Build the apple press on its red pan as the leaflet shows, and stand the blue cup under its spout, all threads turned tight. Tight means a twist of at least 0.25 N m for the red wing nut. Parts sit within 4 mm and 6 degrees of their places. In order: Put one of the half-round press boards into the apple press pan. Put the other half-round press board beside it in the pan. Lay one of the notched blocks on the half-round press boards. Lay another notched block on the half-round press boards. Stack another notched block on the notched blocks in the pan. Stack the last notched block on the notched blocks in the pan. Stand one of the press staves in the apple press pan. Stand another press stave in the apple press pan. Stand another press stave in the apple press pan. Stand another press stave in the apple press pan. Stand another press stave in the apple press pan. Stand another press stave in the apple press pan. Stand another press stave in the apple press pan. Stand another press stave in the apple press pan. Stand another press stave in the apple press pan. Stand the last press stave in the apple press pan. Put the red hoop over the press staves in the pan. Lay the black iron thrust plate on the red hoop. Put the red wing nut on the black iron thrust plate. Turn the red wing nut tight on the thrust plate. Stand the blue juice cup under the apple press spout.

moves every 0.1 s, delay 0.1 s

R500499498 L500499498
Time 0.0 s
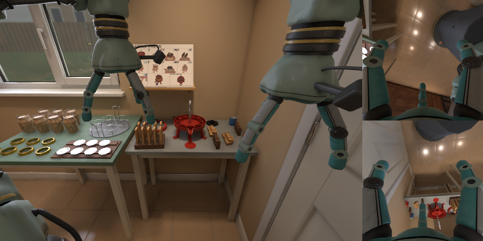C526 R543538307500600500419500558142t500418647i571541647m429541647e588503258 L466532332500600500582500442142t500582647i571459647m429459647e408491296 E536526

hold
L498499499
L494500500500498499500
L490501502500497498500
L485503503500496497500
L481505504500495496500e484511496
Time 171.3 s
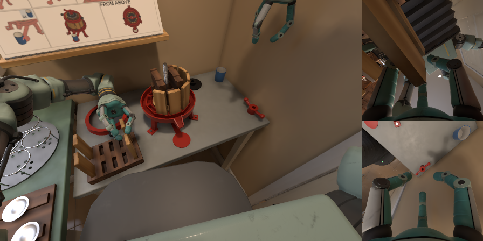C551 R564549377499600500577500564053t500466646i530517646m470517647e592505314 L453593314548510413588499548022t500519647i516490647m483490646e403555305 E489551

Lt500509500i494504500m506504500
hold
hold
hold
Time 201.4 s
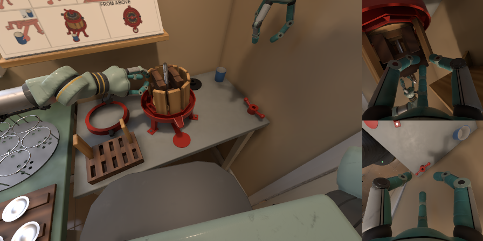C551 R564549378500600500577500564053t500466646i530517646m470517647e592505314 L464580362556544570419511558025t500523647i516490647m483490647e373551280 E489551

L455500451469479505500e485457474
L448503443468475506500e483461469
L444505439468472507500i501500500e487462469
L444507439469469507500
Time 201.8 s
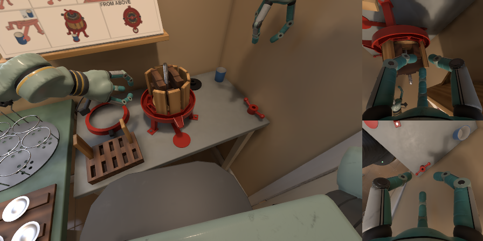C551 R564549378500600500577500564053t500466646i530517646m470517647e592505314 L445582342532573561405522524029t500523647i519488647m480488647e367538271 E489551

L444508439471467508500
L447511438474465510500
L450514437477464512500
L457517440480466513500e502482493
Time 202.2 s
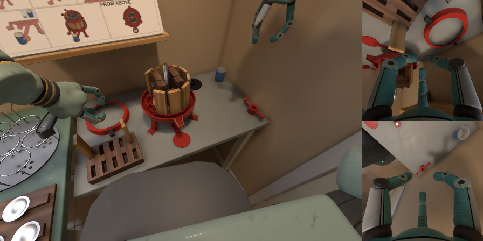C551 R564549378500600500577500564053t500466646i530517646m470517647e592505314 L427587321502590544403512480030t500523647i520489647m480488647e365531262 E489551

L467518448484469514500
L478515463488476512500
L489509479
hold
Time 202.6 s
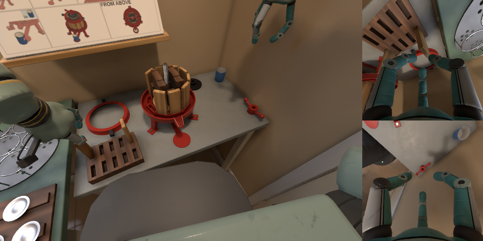C551 R564549378500600500577500564053t500466646i530517646m470517647e592505314 L419591310483594530410498456030t500523647i520489647m480488647e366526263 E489551

hold
hold
hold
L501506499
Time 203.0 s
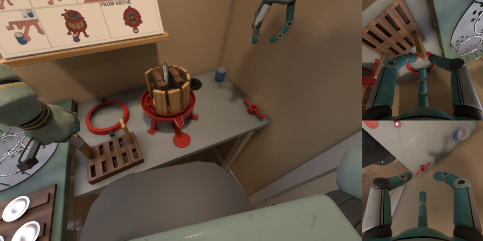C551 R564549378500600500577500564053t500466646i530517646m470517647e592505314 L419592309482594529411497455030t500523647i520489647m480488647e367526264 E489551

L501514499500499500500
L501519499
L501518499
L501511499
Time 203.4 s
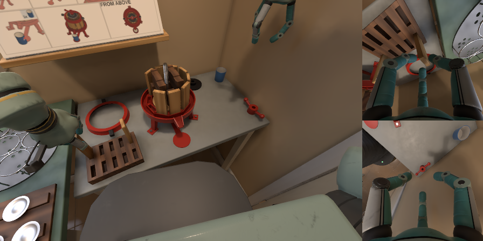C551 R564549378500600500577500564053t500466646i530517646m470517647e592505314 L419597309481594529411496454030t500523647i520489647m480488647e367529266 E489551

hold
L500500499
hold
hold
L500499499
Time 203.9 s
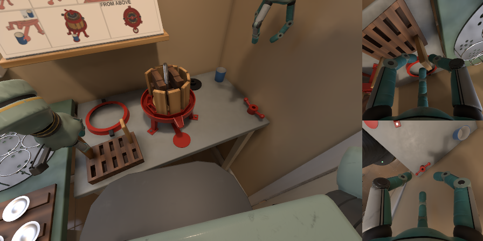C551 R564549378500600500577500564053t500466646i530517646m470517647e592505314 L419598309481594529411497454030t500523647i520489647m480488647e367530266 E489551

Lt500496500i496502500m504502500
Lt500495500i495503500m505503500
Lt500495500
Lt500495500i495503500m505503500
Lt500495498i493504497m507504497
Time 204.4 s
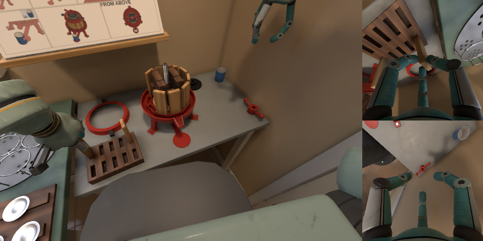C551 R564549378500600500577500564053t500466646i530517646m470517647e592505314 L419599309481594529411497454019t500517647i515491647m485491647e367530266 E489551

Lt500483491i478513486m521513486
L500497499t500474483i469519474m531519474
L500489499i477517481m523516481
L500478499t500475485i483516485m520515483
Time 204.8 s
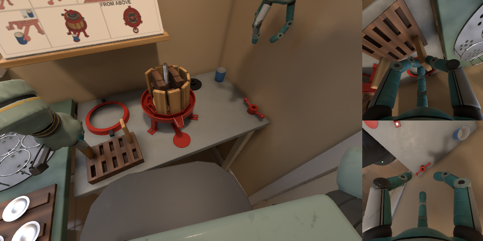C551 R564549378500600500577500564053t500466646i530517646m470517647e592505314 L419597309481594529411497454006t500515645i505493643m495493643e367530266 E489551

L500470500t500478487i480515483m519515484
L501468502500501500500
L509469514500504500500i481515484e509480505
L519470529500508500500t500478488m519515485e518479519
